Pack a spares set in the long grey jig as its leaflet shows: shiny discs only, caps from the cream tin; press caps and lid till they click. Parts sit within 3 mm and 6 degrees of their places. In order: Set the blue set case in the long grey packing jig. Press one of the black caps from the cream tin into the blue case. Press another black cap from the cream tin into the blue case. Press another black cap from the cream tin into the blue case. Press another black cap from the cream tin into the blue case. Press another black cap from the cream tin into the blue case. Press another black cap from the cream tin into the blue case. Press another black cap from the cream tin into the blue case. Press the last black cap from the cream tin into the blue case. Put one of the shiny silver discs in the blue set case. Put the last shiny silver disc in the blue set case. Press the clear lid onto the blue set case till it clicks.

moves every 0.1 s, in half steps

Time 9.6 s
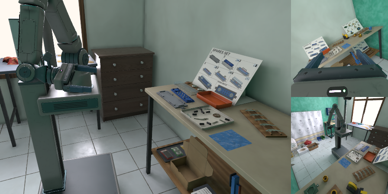C524 R452565438599511505501533406110e401480475

hold
B500500497
B500500490
B500500480
B500500469
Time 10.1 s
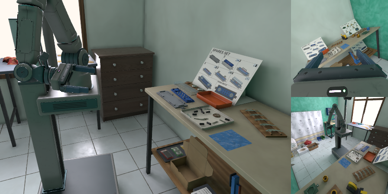C524 R449565436599511501498533406110e400480474

B500500460
B500500452
R497500499 B500500445
B500500438
B500500432
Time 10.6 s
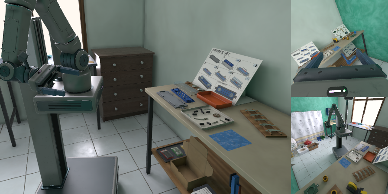C524 R432565427598511482479533408110e392480474

B500500426
B500500422
B500500420
B500500419
B500500418
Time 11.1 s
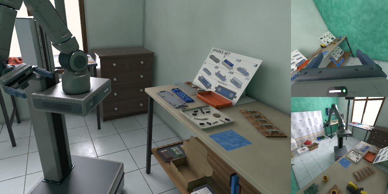C524 R405565420588511454453533418110e381480477

B500500418
B500500421
B500500425
B500500429
B500500435
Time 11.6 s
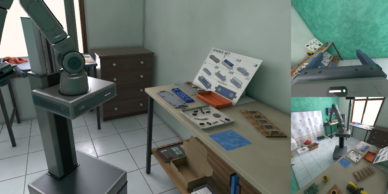C524 R378565421572511431432533434110e370480483

B500500442
B500500450
B500500458
R502500499 B500500467
B500500476
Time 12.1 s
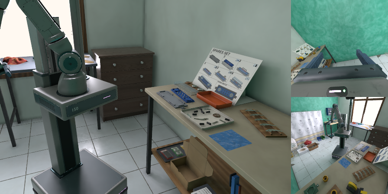C524 R363565425559511420422533446110e365480487

B500500486
R502500499 B501500495
B505500500
B513500501
B522500501
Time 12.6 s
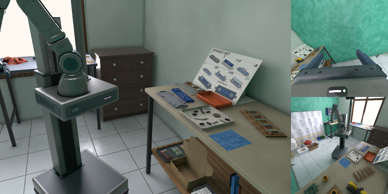C524 R364565424558511419421533448110e366480487

B531500501
B538500501
B545500501
B551500501
B557500500
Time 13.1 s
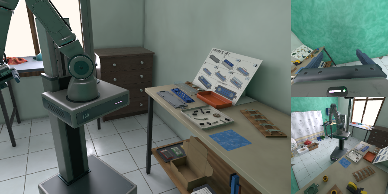C524 R382565408558511419421533448110e383480472

B562500500
B566500500
B568500501
B570500501
B571500501
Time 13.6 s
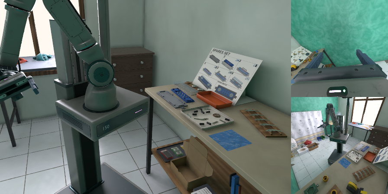C524 R410565384558511420422533447110e410480449

B571500501
B569500501
B567500500
B563500500
B559500500
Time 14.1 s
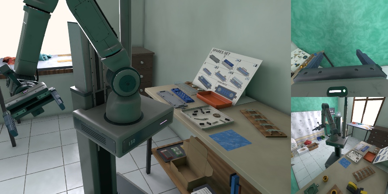C524 R438565360559511420422533447110e438480424

B554500500
B548500500
B541500501
B534500501
B526500500
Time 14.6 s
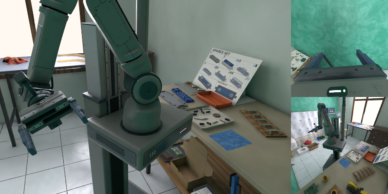C524 R455565344559511420422533447110e456480408

B518500500
B510500500
B503500501
B500500505
B499500511
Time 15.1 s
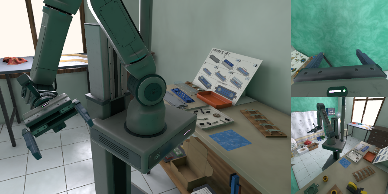C524 R458565342559511420422533447110e460480405

B500500518
B500500523
B500500529
B500500534
B500500539
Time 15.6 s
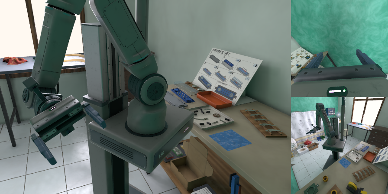C524 R468565339567511427428533439110e463480402

R502500499 B500500544
B500500549
B500500554
B500500558
B500500562
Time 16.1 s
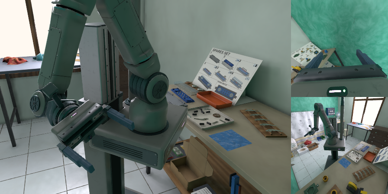C524 R486565336580511441442533426110e469480397

B500500566
B500500570
B500500573
B500500576
B500500579
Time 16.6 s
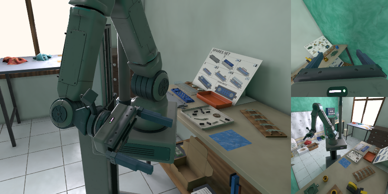C524 R512565339593511465463533413110e479480393

B500500582
B500500584
R503500501 B500500585
B500500586
B500500587
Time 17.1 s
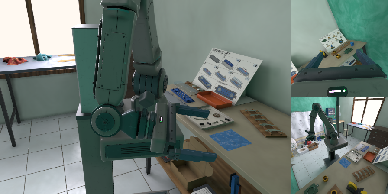C524 R540565350599511496492533406110e491480391

B500500588
B500500588
B500500587
B500500586
B500500585
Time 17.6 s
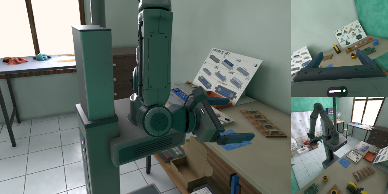C524 R563565370595511528523533408110e504480393

B500500583
B500500581
B500500579
B500500577
R499500498 B500500573
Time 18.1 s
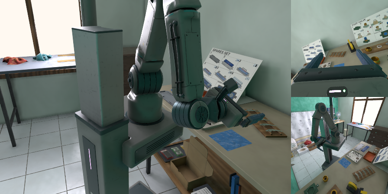C524 R578565394583511555549533419110e515480399

B500500570
B500500566
B500500562
B500500557
B500500553
